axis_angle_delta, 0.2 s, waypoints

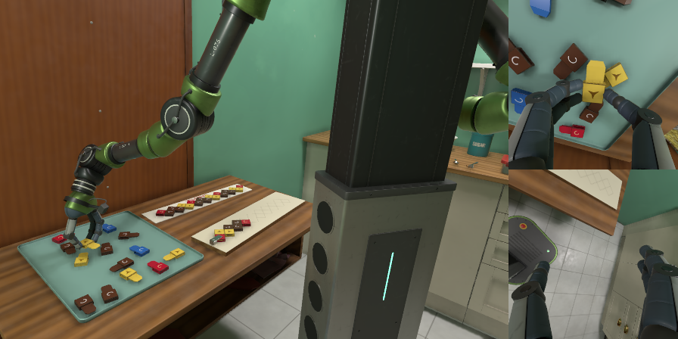R 200 -181 243, 56 0 -83, 72 -50 48, 126, tips 0 -75 146, 12 74 147, -12 74 147. L 315 634 53, 0 0 -100, -79 61 0, 28, tips 0 23 145, 12 -22 147, -12 -22 146. Base. Camera -634 441 570, 90 -30 -31, -30 -95 5

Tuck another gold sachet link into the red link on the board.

right position: 0.1 0.1 0.0; rotation: -0.64 -0.04 0.77 0.2; index: 0.0 0.0 0.0; middle: 0.0 0.0 0.0
left position: 0.1 0.2 -0.1; rotation: -0.95 0.25 0.20 0.1; gripper: 1.3; thumb: 0.0 -0.5 -0.1; index: 0.0 0.5 -0.1; middle: 0.0 0.4 -0.1
base: -1.4 -4.2 0.0
